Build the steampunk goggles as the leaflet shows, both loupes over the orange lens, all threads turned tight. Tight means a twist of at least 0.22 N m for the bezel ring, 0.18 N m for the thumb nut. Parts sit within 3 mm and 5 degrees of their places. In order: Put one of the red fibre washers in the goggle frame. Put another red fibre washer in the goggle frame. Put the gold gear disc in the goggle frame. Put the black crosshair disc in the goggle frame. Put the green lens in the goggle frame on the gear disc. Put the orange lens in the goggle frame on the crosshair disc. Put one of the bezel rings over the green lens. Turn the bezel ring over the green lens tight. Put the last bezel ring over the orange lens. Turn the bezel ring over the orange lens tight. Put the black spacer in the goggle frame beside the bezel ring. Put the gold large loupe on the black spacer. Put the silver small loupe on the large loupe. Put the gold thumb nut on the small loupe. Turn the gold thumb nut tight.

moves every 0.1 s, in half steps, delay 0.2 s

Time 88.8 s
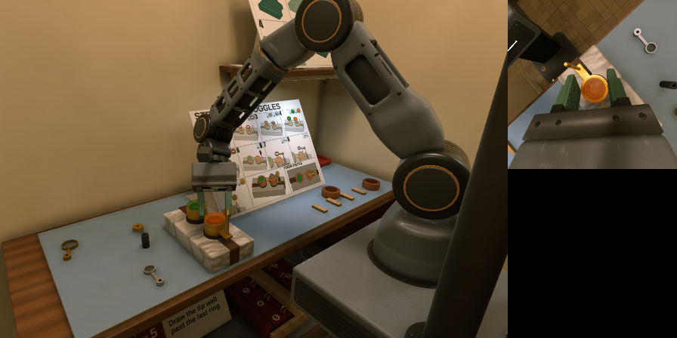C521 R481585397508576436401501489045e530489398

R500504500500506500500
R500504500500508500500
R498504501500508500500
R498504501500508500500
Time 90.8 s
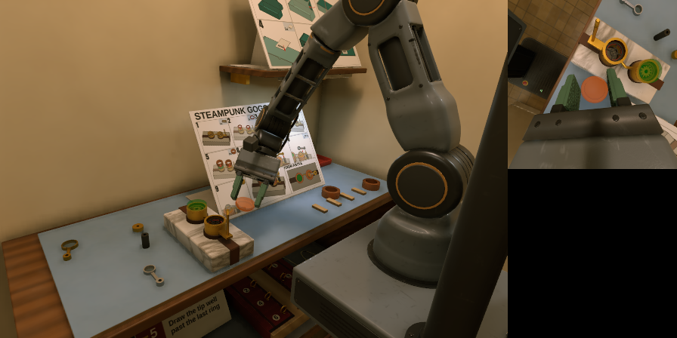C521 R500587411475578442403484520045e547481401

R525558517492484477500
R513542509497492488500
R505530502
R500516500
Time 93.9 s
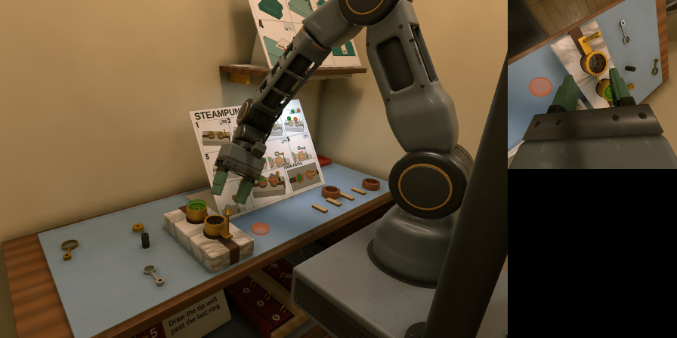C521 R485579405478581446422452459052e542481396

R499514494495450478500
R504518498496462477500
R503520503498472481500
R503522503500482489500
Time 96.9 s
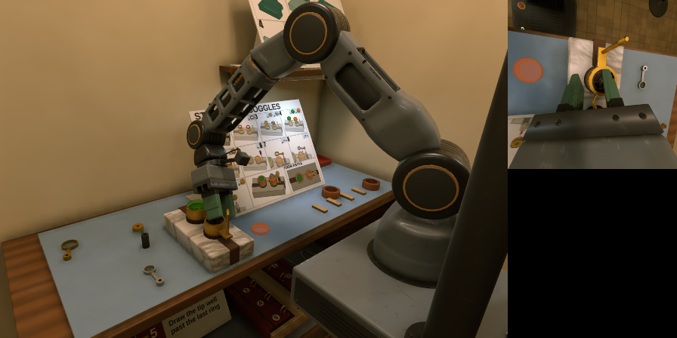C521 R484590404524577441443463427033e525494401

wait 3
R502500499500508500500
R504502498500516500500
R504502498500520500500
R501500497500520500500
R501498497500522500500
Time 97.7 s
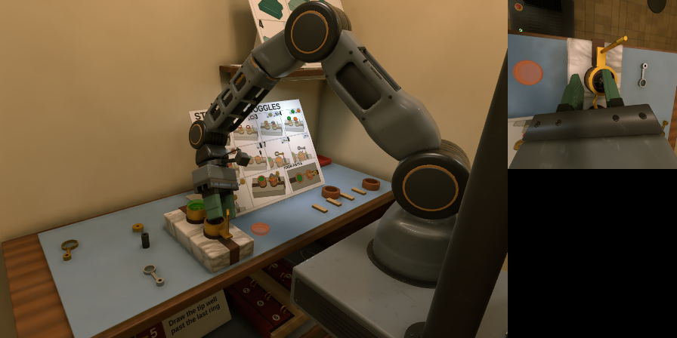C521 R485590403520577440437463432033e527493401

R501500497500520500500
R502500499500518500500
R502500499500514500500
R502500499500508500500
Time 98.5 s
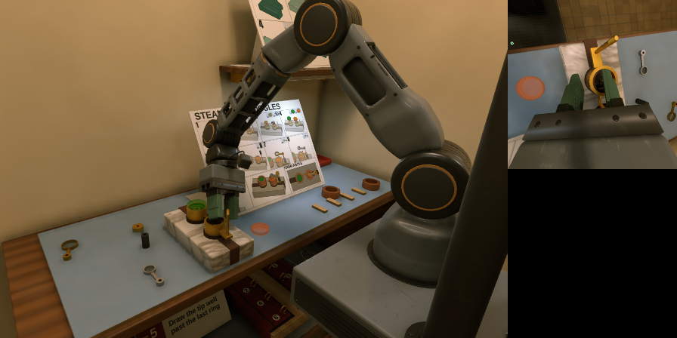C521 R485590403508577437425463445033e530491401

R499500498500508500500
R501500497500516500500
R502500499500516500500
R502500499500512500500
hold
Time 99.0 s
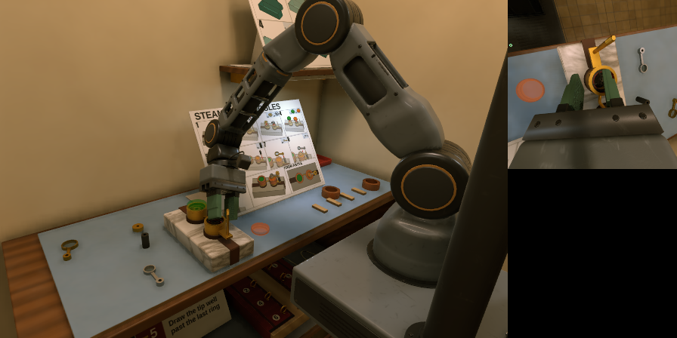C521 R485590402503577437421463451033e531490401

hold
hold
hold
hold
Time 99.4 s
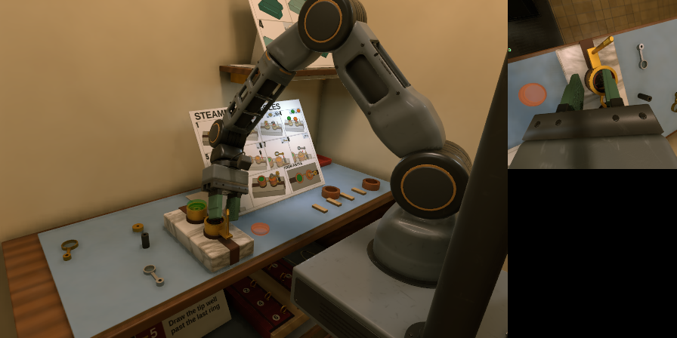C521 R485590402501577437420463453033e532490401

R500494500502502499500
R500486500505504498500
R502480499516512491500
R504480498526522486500
R504486498534528482500
R504492498538530483500
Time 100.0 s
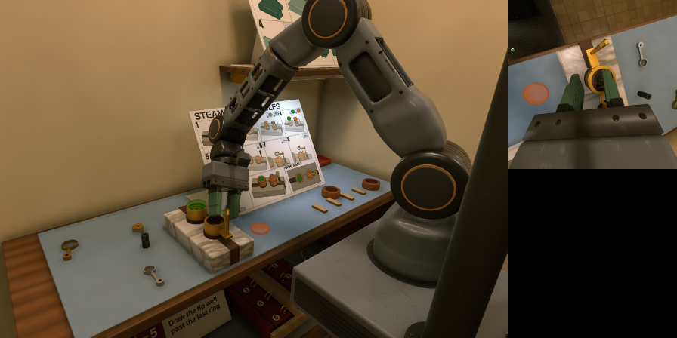C521 R485587402501582443415470456033e535485397

R504498498538530483500
R503500497536528482500
R501504497526520486500
R500504500516514493500
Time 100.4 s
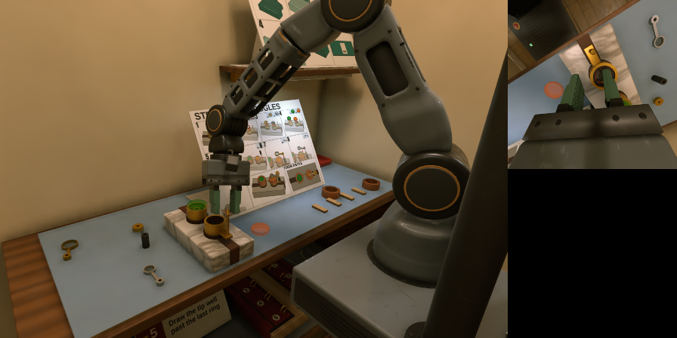C521 R486586402503594467405492470033e539481390

R500502500507506497500
R500500500
R500500500500500500500
hold
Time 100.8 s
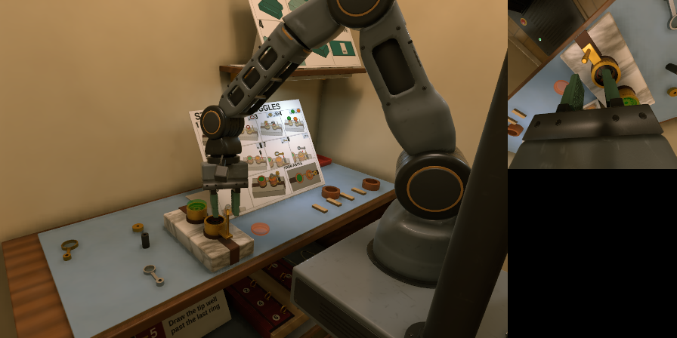C521 R486587402506597477403501478033e539480388

hold
hold
hold
R501504497
R503510497
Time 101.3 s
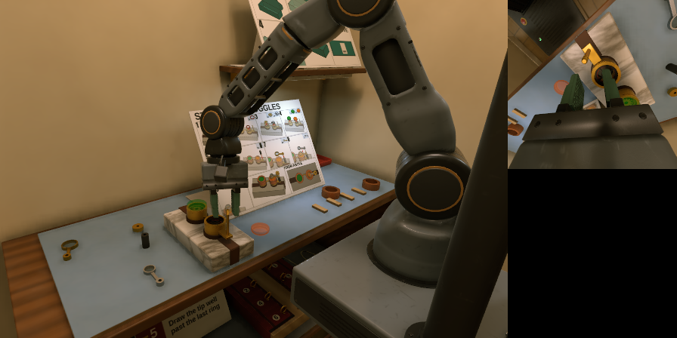C521 R487587402506597477403500478033e539480388

R503512497
R502512499
R500510500
R500508500
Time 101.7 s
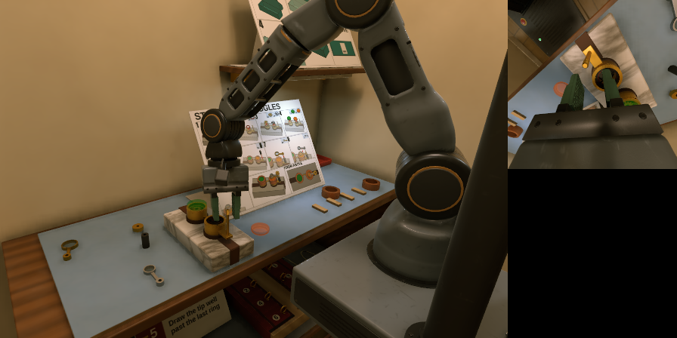C521 R487589401506597476403501478033e538481388

R500504500
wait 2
R500502500
R500504500
R500504500
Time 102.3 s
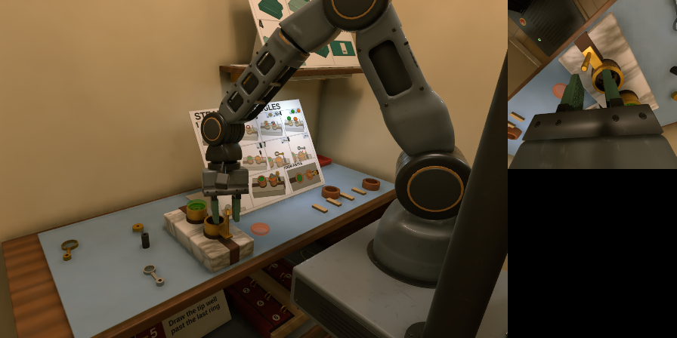C521 R487590401506597476403500478033e538481389

hold
hold
hold
hold
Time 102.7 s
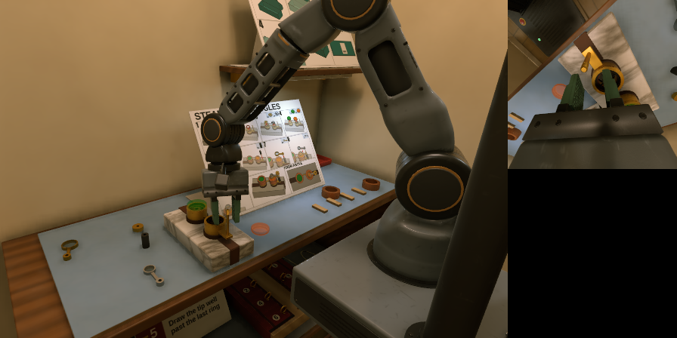C521 R487590401506597476403500478033e537482389

hold
R499500503
R501500502502506499500
R500500500502512499500
R501500497500514500500
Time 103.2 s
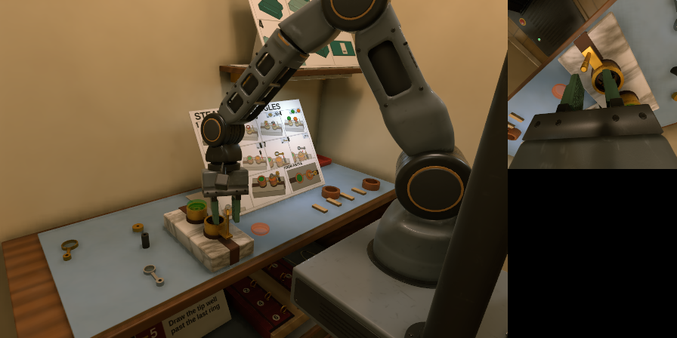C521 R487590401505597477402501480033e538482389

R502500499500514500500
R500500500500510500500
hold
hold
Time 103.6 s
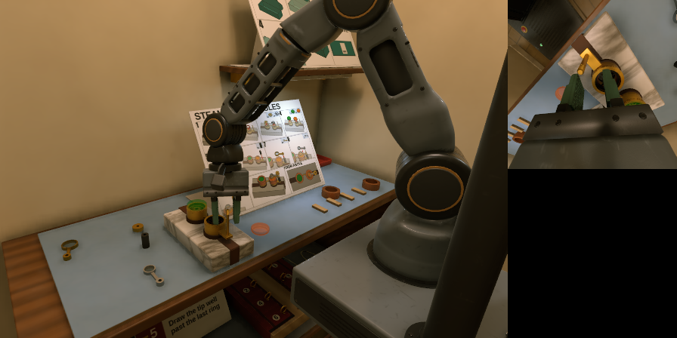C521 R487590401504597476401501488033e538481388

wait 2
R500494500
R500488500
R502482499500498500500
R500482500496492500500
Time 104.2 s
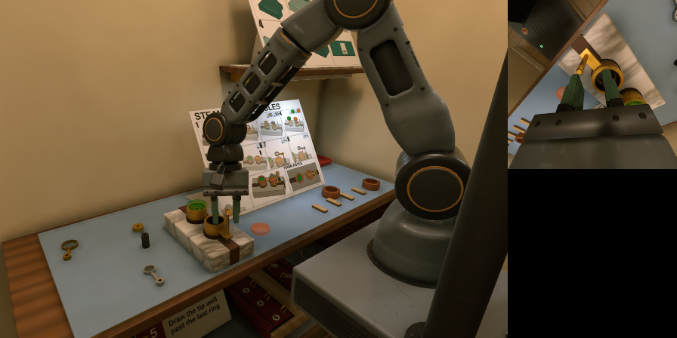C521 R487589401504597476401501488033e539481388

R499486503486474504500
R498490505475456507500
R497494508467444510500
R495498509466440511500
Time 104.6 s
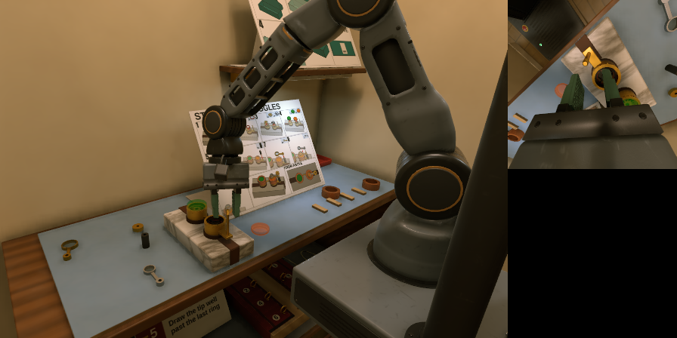C521 R487586401506595468404496471033e539481390

R495500509465440509500
R493502508465440509500
R493506508467442510500
R492508506471448509500
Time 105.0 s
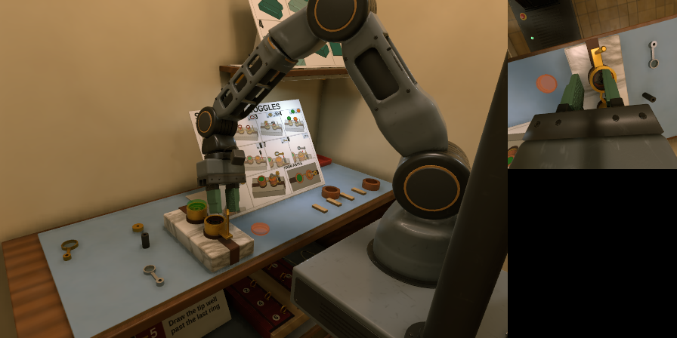C521 R485586403517584449425477438033e532488397

R495510504481466506500
R496512502491482504500
R500512500496494502500
R500512500
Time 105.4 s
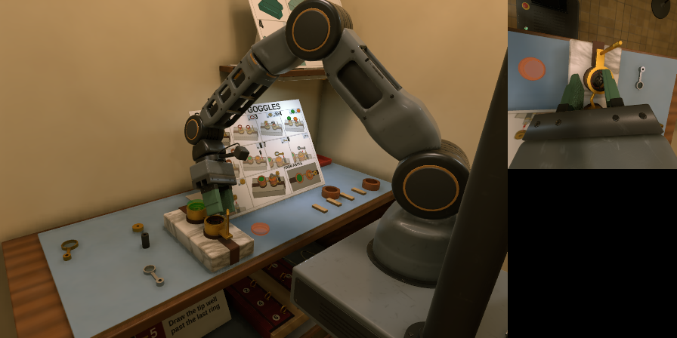C521 R484588404527577443446463425033e526494400

R500512500
R500510500
R500508500
hold
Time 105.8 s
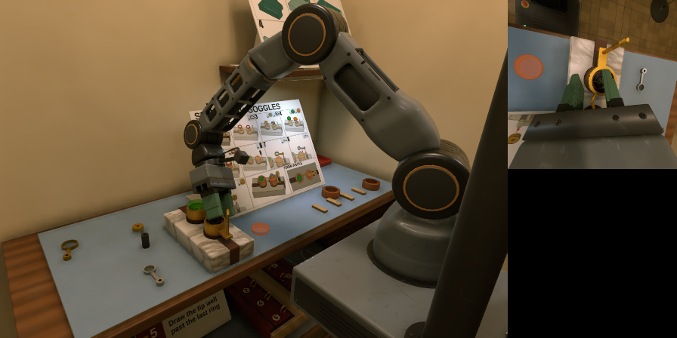C521 R484590404527577442446462425033e525495401

R500502500
hold
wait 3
R502500499500508500500
R502500499500516500500
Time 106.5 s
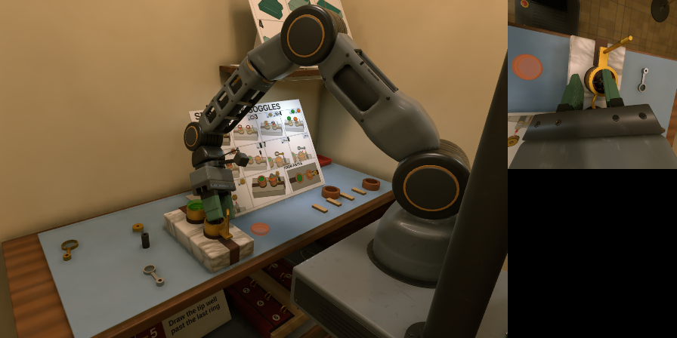C521 R484591404527577442446462425033e524495401

R502500499500522500500
R502500499500522500500
R502500499500518500500
R502500499500514500500
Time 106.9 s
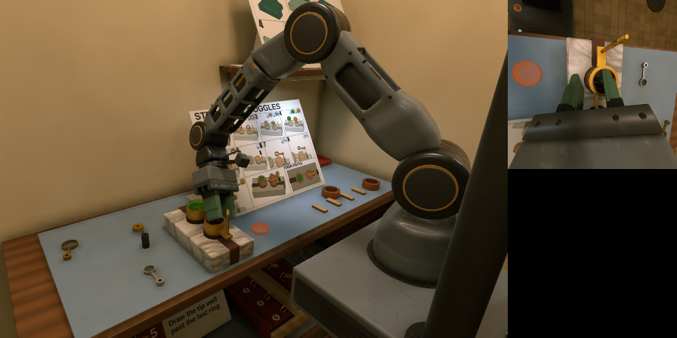C521 R484591403519577439436463433033e527494402

R502500499500508500500
hold
hold
hold
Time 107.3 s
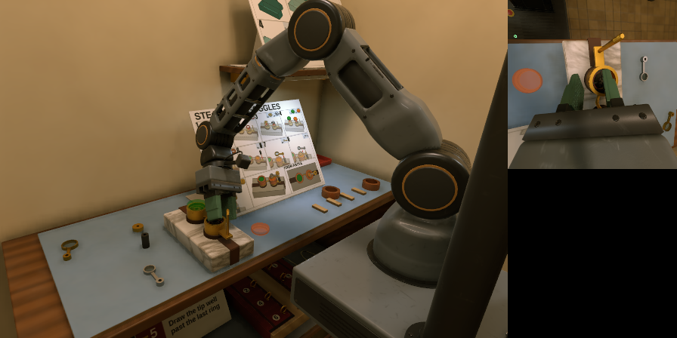C521 R485591403515577438432463437033e528493402

hold
R502500499500510500500
R502500499500518500500
R502500499502514499500
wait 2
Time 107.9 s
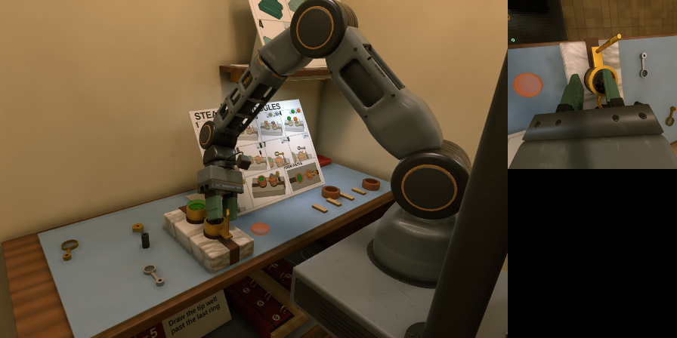C521 R485591403510577437427463443033e529492402

hold
hold
R501500502
R499500503
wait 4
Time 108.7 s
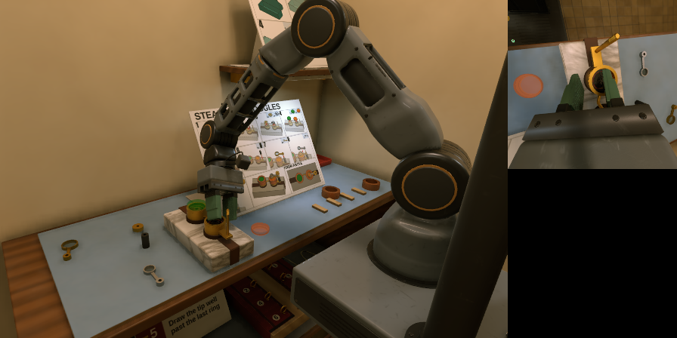C521 R485591403510577438427463443033e529492402

hold
R500500504
hold
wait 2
R500500504500502500500
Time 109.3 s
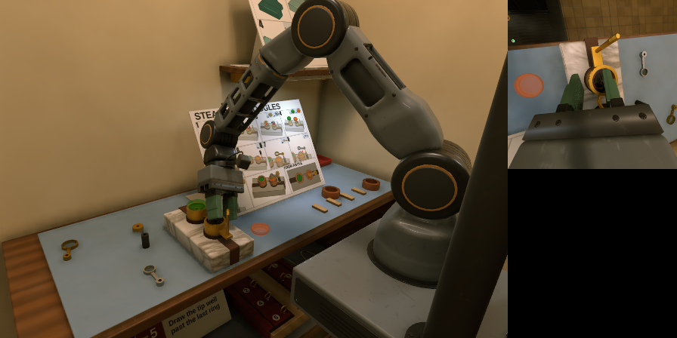C521 R485591403510577437427463443033e529492402

hold
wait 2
R498500501
R499498498
R499494498
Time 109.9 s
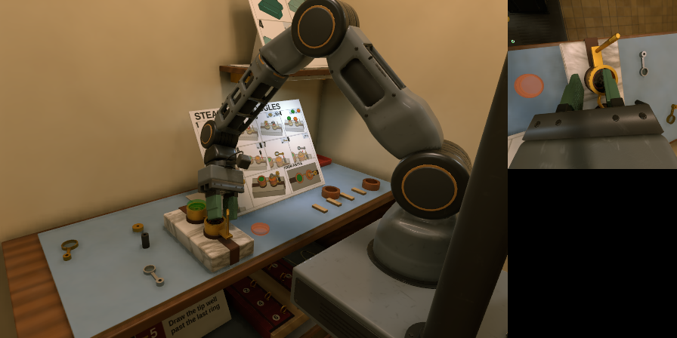C521 R485590403510577437427463443033e529492402

R499488498
R500482500
R500478500
R500484500
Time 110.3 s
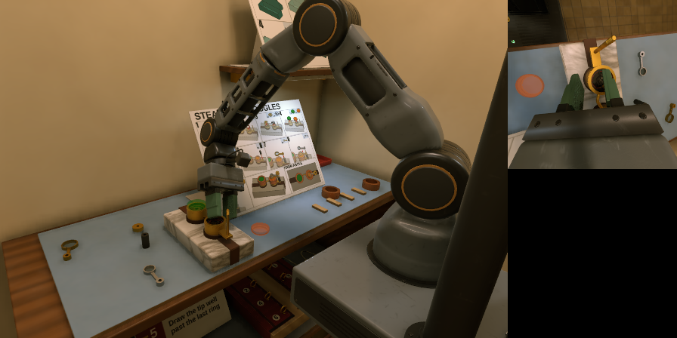C521 R485588403509577437426463443033e530491401

hold
hold
hold
R500494500500500500523
R500488500500502500500
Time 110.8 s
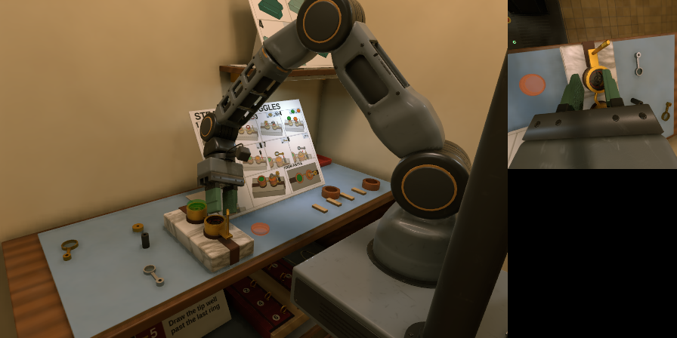C521 R485586403509577437426463443033e531490400

R500482500501512506500
R500482500500526515500
R502486505503542521500
R508492514505554520500
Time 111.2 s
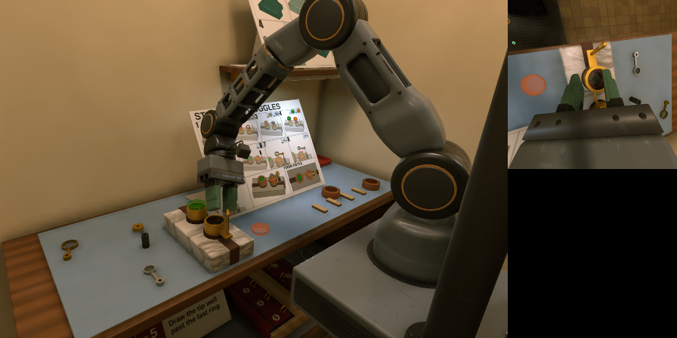C521 R484584403503578437424461447040e535486399

R523502527506564513500
R541512536504568500500
R560526541491560476500
R571536540477546453500
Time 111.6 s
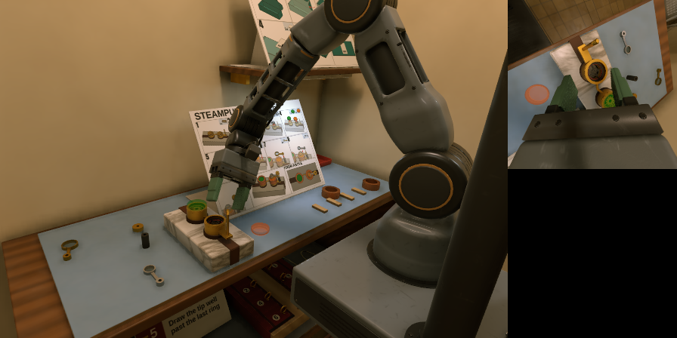C521 R488583406471579446414454479056e546480397

R567538536471526445500
R556534527474508448500
R541532519481498458500
R528532514489496470500
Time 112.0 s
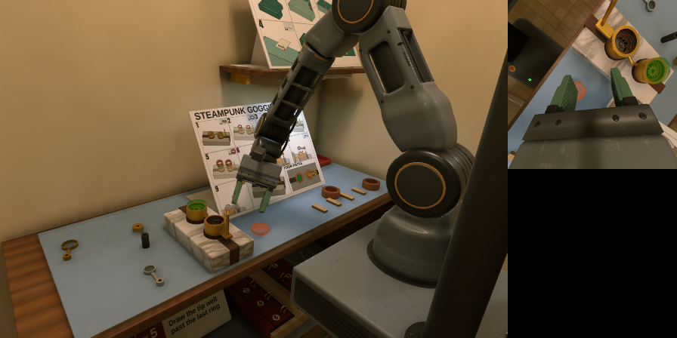C521 R501590414479579442402482510056e545484406

R517528508494496483500
R507524501
R500516500
R498510501
